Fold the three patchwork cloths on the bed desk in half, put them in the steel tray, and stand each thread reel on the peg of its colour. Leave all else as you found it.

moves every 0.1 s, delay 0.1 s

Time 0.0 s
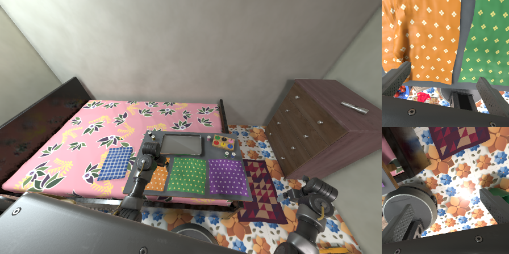C547 R634695293500600500598500480110e580645237 L450694340500600500598500480110e440647263 E512547

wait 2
R501499501500500499500
R502498503500499497500
R503497505500498495500
R504496508500497494500
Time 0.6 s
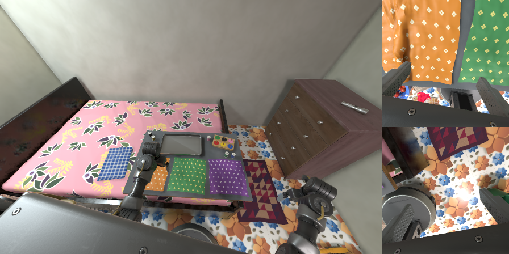C547 R634694294504600500598496482110e582645236 L450694340500600500598500480110e440647263 E512547

R504495511501496493500
R503494514502495491500
R500493518503494490500
R497491522504493489500
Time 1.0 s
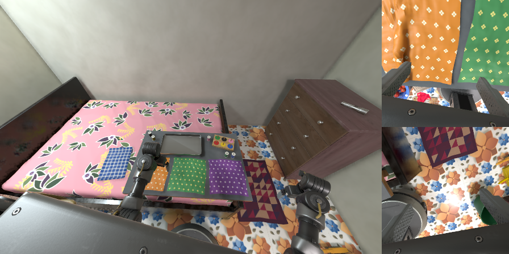C547 R635692300516599503598484488110e586645232 L450694340500600500598500480110e440647263 E512547

R493490529506492489500
R488488538509490490500
R481486546512489491500e514496504
R472482556515487493500e517494509
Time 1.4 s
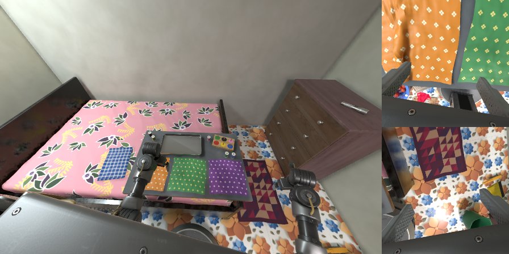C547 R630687315530594517595470499110e593643232 L450694340500600500598500480110e440647263 E512547

R463477564518485495500e519492515
R454470571521483497500e518490521
R445465573523481500500e518488526
R435461571523479503500e519485530
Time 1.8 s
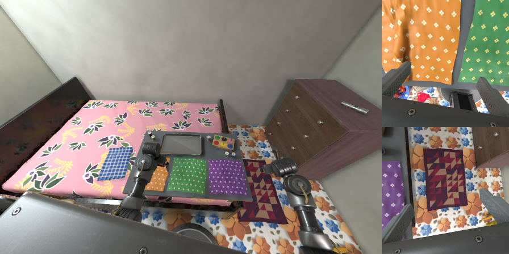C547 R612675344527583549592464511110e601639240 L450693340500600500598500480110e440647263 E512547

R427462562521478506500e520483532
R422465549518476508500e521480532
R419471534515474509500e522477530
R419477519510473510500e522474530
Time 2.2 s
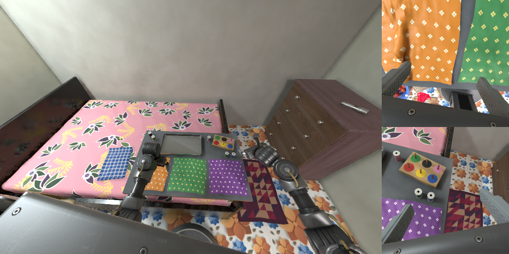C547 R580661364498568573589467532110e610631253 L450694339500600500598500480110e440647263 E512547

R421482505506472511500e522471531
R425484494502471510500e521467534
R430484486499470506500e518462538
R439481482497470502500e514458541
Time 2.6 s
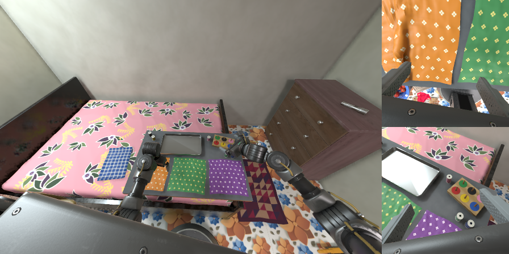C547 R548655363461562568573475564110e618618267 L450694340500600500598500480110e440647263 E512547

R451480480497472498500e510455542
R462480479497473495500e507453540
R474483478496475492500e504452537
R485486478496478490500e502450534
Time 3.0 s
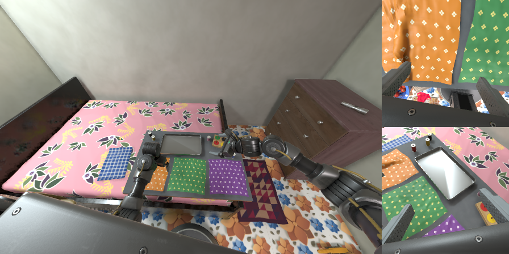C547 R532648353444569546542475587110e621600283 L450694339500600500598500480110e440647263 E512547

R495489477495480488500e501449531
R506491478494483486500e501449526
R516493479494485485500e500448522
R524494481493488485500e500449517
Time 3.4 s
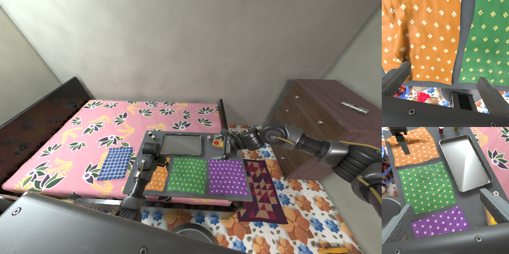C547 R534645344449582527514477596110e622579294 L450694339500600500598500480110e440647263 E512547

R530493483493490484500e499450514
R535492485493493484500e499453510
R538491486493495484500e497454508
R539490488493497485500e498457506
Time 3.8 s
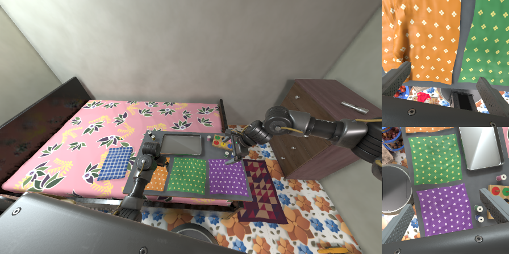C547 R548642337467593514500486599110e622559298 L450694340500600500598500480110e440647263 E512547

R539488489494498485500e497461503
R538488490494500486500e498465501
R536487492495501488500e498467499
R532487493496501489500e497472499
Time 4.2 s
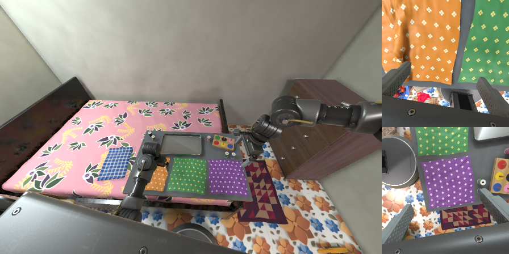C547 R565638333485599506497494600110e621544298 L450694340500600500598500480110e440647263 E512547

R529488492496501490500e498477498
R524489493496502492500e498480498
R520491495497502494500e498484498
R515492497498501495500e499487498
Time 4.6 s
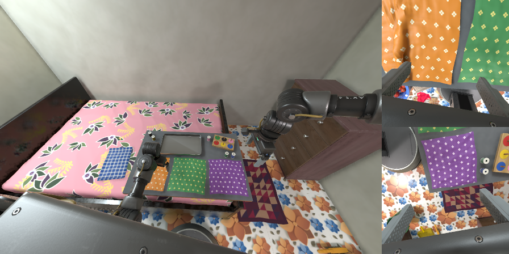C547 R575633331497600501499499600110e621536297 L450694340500600500598500480110e440647263 E512547

R510495498499501497500e498491499
R504498498
hold
R500500500
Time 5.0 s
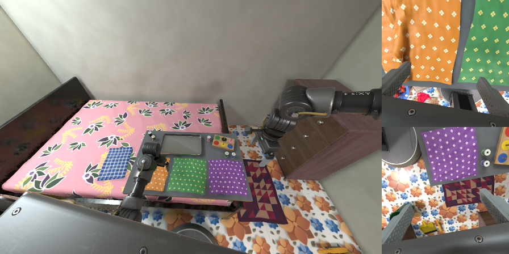C547 R578632330499600500500500600110e620533296 L450694340500600500598500480110e440647263 E512547

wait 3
L501499501
L505497503501500500500
L511495507502501500500
L517492511504502500500
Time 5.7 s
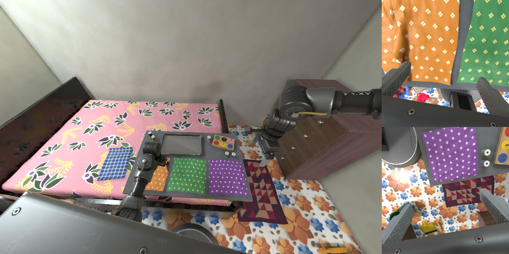C547 R578632330500600500500500600110e621533296 L452692341500600501598500479110e440646264 E512547

L523488515505502500500
L529485518506502500500
L535482520507503500500
L541479521508504500500
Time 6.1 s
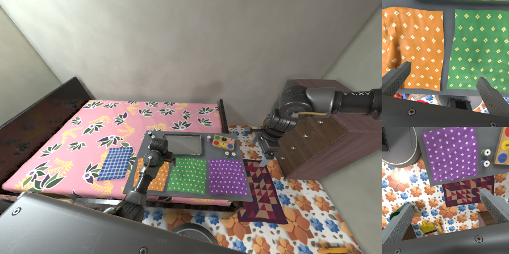C547 R578632330500600500500500600110e620533296 L464687348500600510597503476110e441645270 E512547

L546475521509504500500
L551473519511504500500
L555470517512505499500e512492522
L558468515512506498500
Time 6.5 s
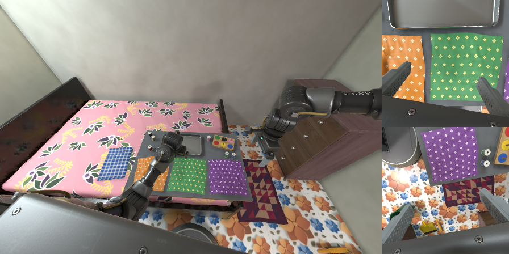C547 R578632330500600500500500600110e620533296 L485675357500597525595508471110e444642280 E512547

L560467511513506498500
L562467506514507498500
L561468500514507498500
L560470495514508498500
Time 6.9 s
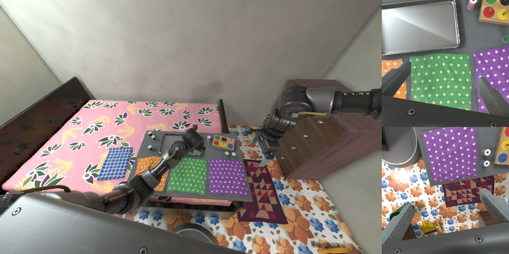C547 R578632330500600500500500600110e620533296 L510662360505590543592512464110e448636292 E512547

L557473492515509497500
L556476490516512496500
L557480490517517495500e507476531
L558484493517525494500e503472535
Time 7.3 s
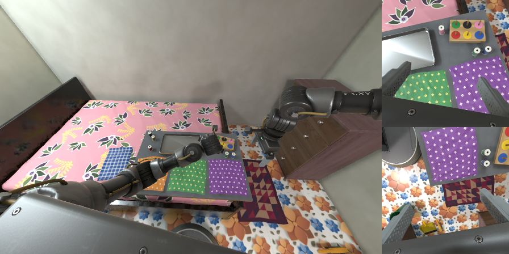C547 R578632330500600500500500600110e620533296 L534651357517577561586519452110e451627306 E512547

L554489495514532493500e496470535
L545493495509536494500e491471531
L536495491505536495500e490472527
L531494484502535496500e493470527
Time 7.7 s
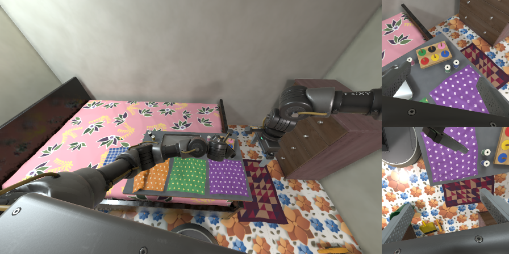C547 R578632330499600500500500600110e620533296 L554648354552565556557523421110e449614319 E512547

L527492477499534498500e497465527
L524488468496534500500e504458528
L519486460493533503500e511450528
L511486456491528507500e518446525
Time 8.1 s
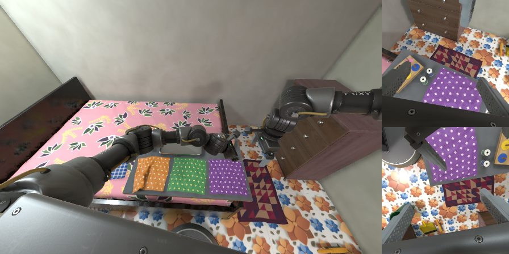C547 R578632330500600500500500600110e621533296 L564644342571566524515519403110e450598330 E512547

L503487458490523511500e524442521
L493491464491517515500e525442516
L485493472492512518500e525443511
L477494480494507520500e525447506
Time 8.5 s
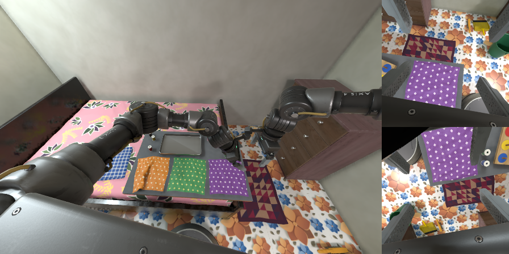C547 R578632330499600500500500600110e620533296 L562641327559580498487506401110e460574338 E512547

R500499500 L472494488496504522500e523448502
L468494494498501522500e522452498
L467493500499498521500e519457497
L466492504500497520500e517459495
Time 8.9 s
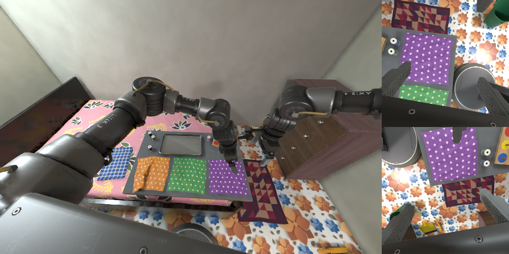C547 R578632330499600500500500600110e620533296 L549638325533594494486498401110e468555338 E512547

L468491506501496519500e516462493
L471489508502494516500e512466493
L474490507502494514500e510474493
L478489507502495512500e508479494
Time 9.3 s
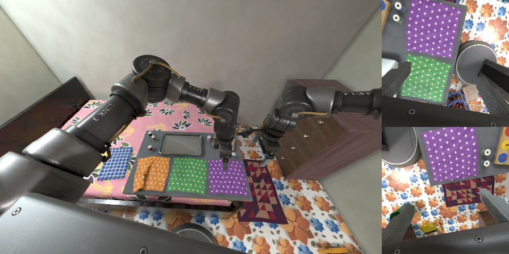C547 R578631330499600500500500600110e620533296 L536634328511599497494498400110e473541335 E512547

L483491506502496509500e508484494
L488493505502496507500e505489496
L493496503e504493497
hold
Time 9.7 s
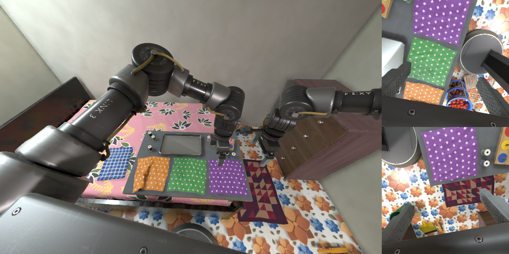C547 R578631330499600500500500600110e620533296 L531632330500600500500500400110e475536333 E512547

L499500500
hold
hold
R500508500500500499479 L500508500500500501479
R500517500500500499460 L500517500500500501460
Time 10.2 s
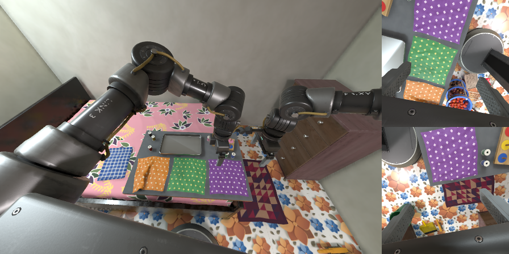C547 R578633330500600500500500600110e620534297 L531633330500600500499500400110e476537333 E512547

R500526500500500500460 L500525500500500500460
R500529500500500500460 L499528500500499500460
R500522500500500500466 L499522500500499500460
R499511499 L500512499500500500466
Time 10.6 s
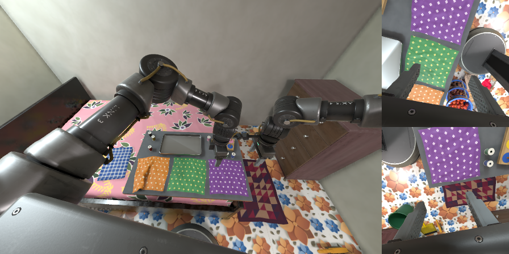C547 R578643330500600500500500600053e619542298 L531643330499600500500500400070e477544334 E512547

R499503499
L499500499
hold
hold
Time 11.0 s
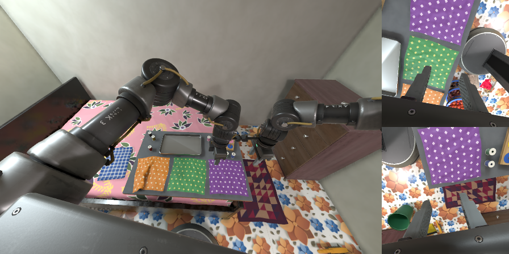C547 R578644330500600500500500600047e619542299 L531644330499600500500500400048e477545334 E512547

hold
hold
hold
L500500499
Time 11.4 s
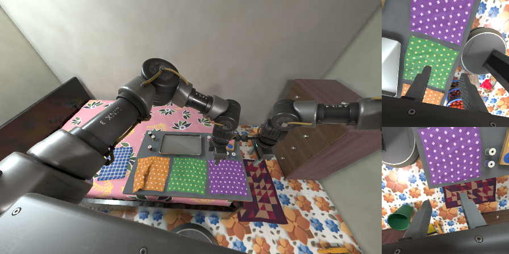C547 R578644330500600500500500600047e619542299 L531644330499600500500500400048e477545334 E512547

hold
R500500500
B501500499
B509500493
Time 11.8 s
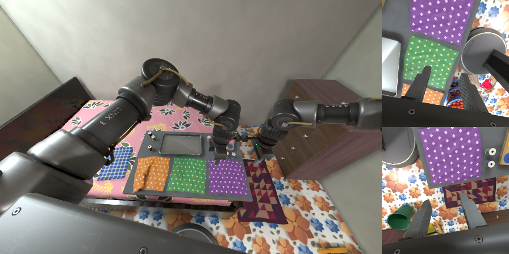C547 R578644330500600500500500600047e619542299 L531644330499600500500500400048e477545334 E512547

B521500484
L501501503500500500500 B530499477
R503503505 B529499478
B518500487
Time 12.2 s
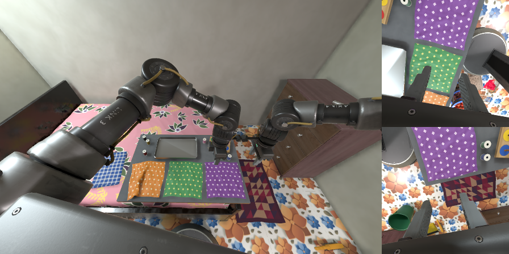C547 R578644330500600500500500600047e619542298 L531644330500600500500500400048e477545333 E512547

hold
R495495492501500499500
hold
hold
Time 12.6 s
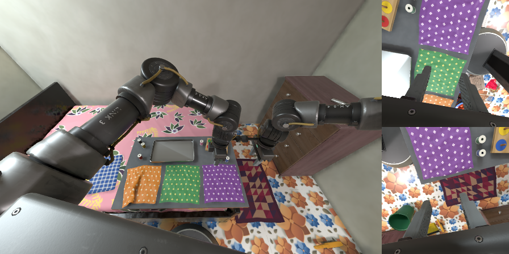C547 R577644327501600500500500600047e619542295 L530644328500600500500500400048e477545331 E512547

hold
hold
L503505509
hold
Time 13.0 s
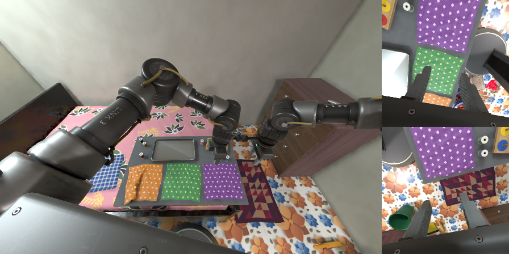C547 R578644330501600500500500600047e619542299 L530644330499600500500500400048e477545334 E512547

hold
hold
L498498495
R500503499 L500503499
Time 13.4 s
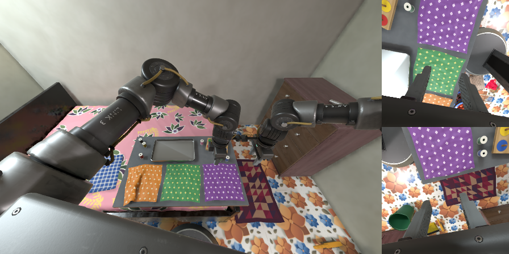C547 R578644330501600500500500600047e620542300 L531644330500600500500500400048e478545335 E512547

R501510503e500508500 L501509503e500508500
R501515503e500513500 L501514503e500513500
R500517501e500517500 L500517501e500517500
R499519499e500520500 L499519499e500520500
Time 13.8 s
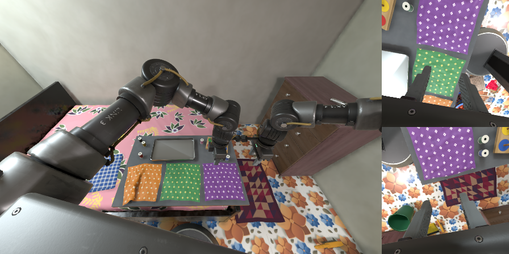C547 R578645330501600500500500600047e619543298 L530645330500600500500500400048e477546333 E512547

R499524498e500525500 L499524498e501525500
R500525499e500525500 L500526499e501525500
R501525501e500524500 L501525501e501524500
R501523501e500522500 L501523501e500522500
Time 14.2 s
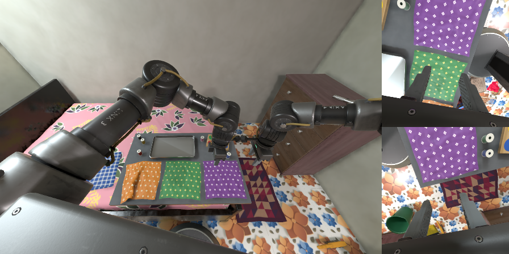C547 R578646330501600500500500600047e619544299 L531646330500600500500500400048e478547334 E512547

R500521500e500521500 L500521500e500522500
R499519499e500520500 L499519499e500520500
R499518499e500519500 L499518499e500519500
R499519500e500519500 L500519499e500519500
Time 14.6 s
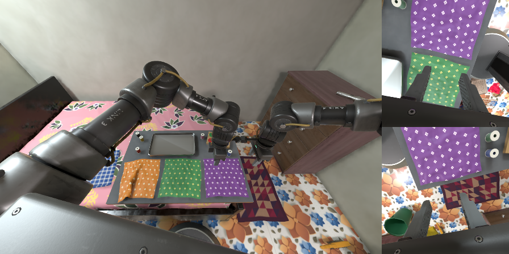C547 R578646330501600500500500600047e619544300 L531646330500600500500500400048e478547334 E512547

R500520501e500520500 L500521500e500520500
R500520500e500520500 L500521501e500520500
R500520500e500520500 L500520500e500520500
R500519499e500519500 L500518499e500519500
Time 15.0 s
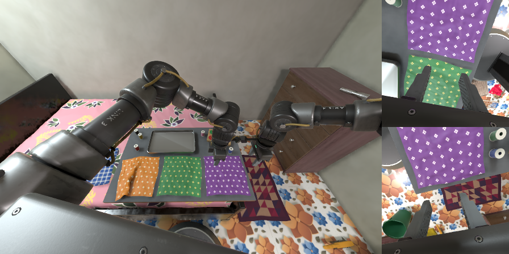C547 R578646330501600500500500600047e619544299 L531646330500600500500500400048e478547334 E512547

R500517499e500518500 L500516499e500518500
R500515500e500516500 L500515500e500516500
R500516500e500516500 L500517500e500516500
R500517500e500517500 L499518500e500517500
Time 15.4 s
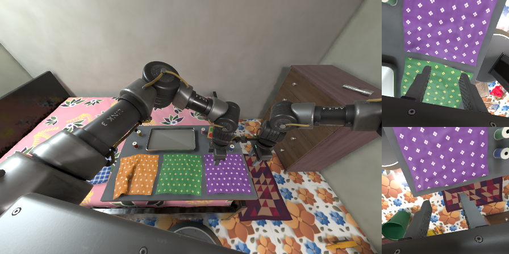C547 R578646330501600500500500600047e619544299 L531646330500600500500500400048e478547334 E512547

R500516500e500517500 L499516500e499516500
R500517500e500518500 L500517500e500518500
R499516500e500517500 L500516500e500517500
R500517500e500517500 L500516500e500517500
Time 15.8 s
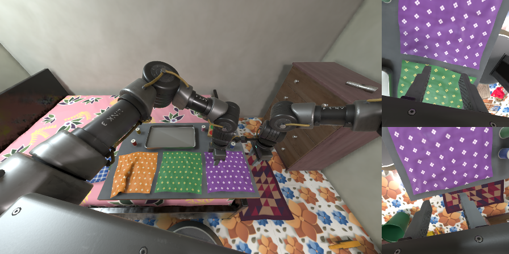C547 R578646330501600500500500600047e619544299 L531646330500600500500500400048e478547334 E512547

R500517500e500517500 L500517500e500517500
R500517500e500517500 L500517500e500517500
R500516500e500516500 L500517500e500517500
R500516500e500516500 L500516500e500516500
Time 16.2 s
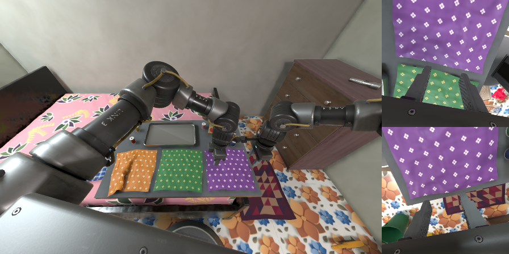C547 R578646330501600500500500600047e619544299 L531646330500600500500500400048e478547334 E512547

R500515500e500516500 L500515500e500516500
R500515500e500515500 L500514500e499514500
R500512499e500513499 L500512500e499513500
R499506499e500508499 L499507500
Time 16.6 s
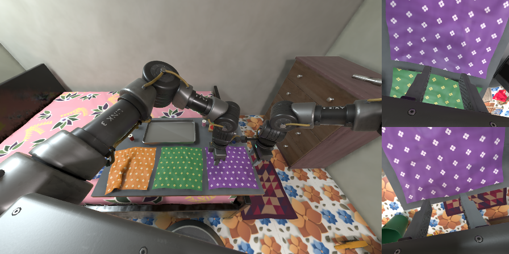C547 R578645330501600500500500600047e619543299 L531645330500600500500500400048e477546334 E512547

hold
hold
L500500499
hold
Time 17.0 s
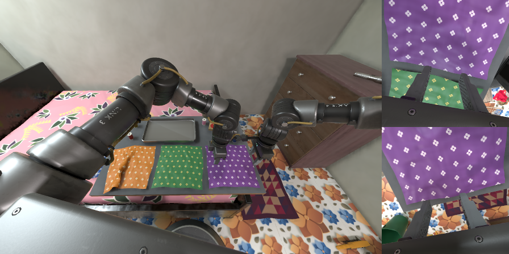C547 R578643330501600500500500600047e619542299 L531644330500600500500500400048e477545334 E512547

hold
R501509500 L500509499
R501518499 L499518497
R502529498500499500500 L499529496500499500500
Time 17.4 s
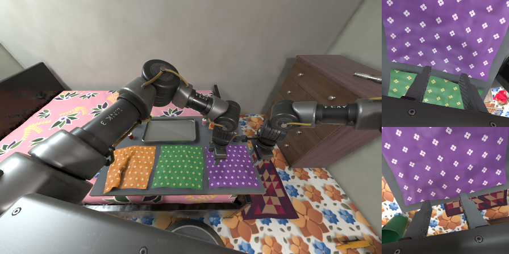C547 R578647330501600500500500600047e619545300 L530647330499600500500500400048e478548334 E512547

R502535498500499501500 L499535495
R502536497500499501500 L499535495
R502531498 L499530496
R501522499 L499522498
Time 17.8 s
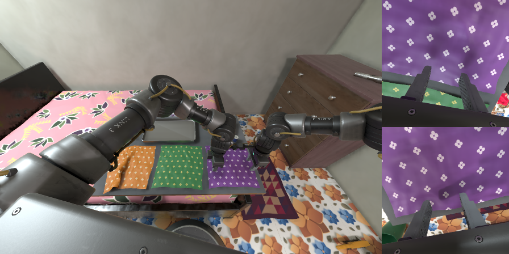C547 R579661329500600500499500600047e619555300 L530661328499600500501500400048e479559333 E512547

R500514500 L499515500e502508498
R500507501 L500507501
R500504501500500500490 L500504501500499500490
R500504502 L500504502
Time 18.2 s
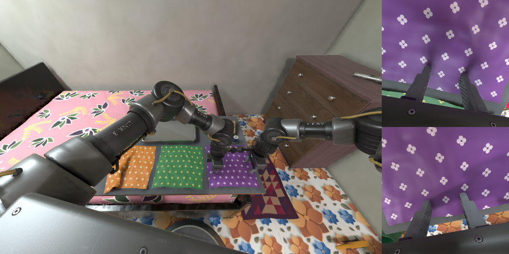C547 R579664330500600500499500600047e618558301 L530664328500600500501500400047e480561333 E512547

R500504502500500500490 L500504503500500500490
R500504502500500500492 L500504503500500500490
R500504503500500500490 L500504503500500500490
R500504503500500500490 L500504504500500500490
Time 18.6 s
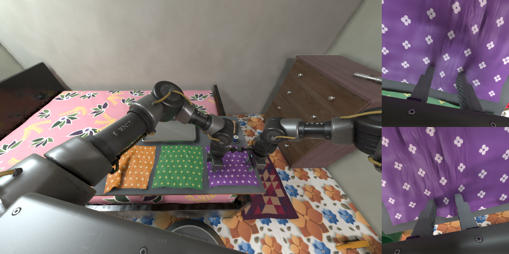C547 R579664330500600500499500600028e618558301 L530664329500600500501500400030e480561334 E512547

R500504503500500500490 L500504503500500500490
R500504503500499501490 L500504504500500500490
R500504503500499501491 L500504503500500500490
R500504502500500500493 L500504503500500500491
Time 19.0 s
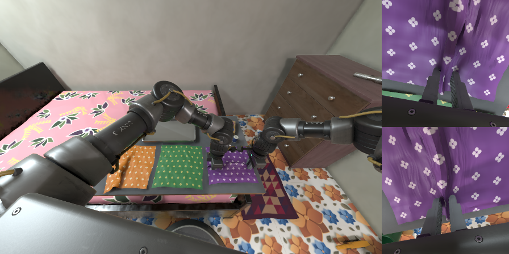C547 R579664331500600500498500600009e618558301 L530664330500600500501500400011e480561334 E512547

R500504502500500500495 L500504502500500500495
L500504502500500500495
hold
hold
R500497504501500500500e499495501 L500497502501500501500
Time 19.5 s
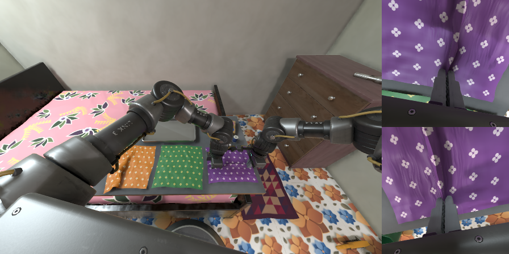C547 R579664331500600500498500600002e618558301 L530664330500600500501500400002e480560333 E512547

R500489507503500500500e502489499 L500489505503500501500
R500474510507500500500e508479495 L500474510507499500500
R500461513510500500500e511474492 L499461513509499500500
R499454518512499500500e511470491 L499454518511499500500
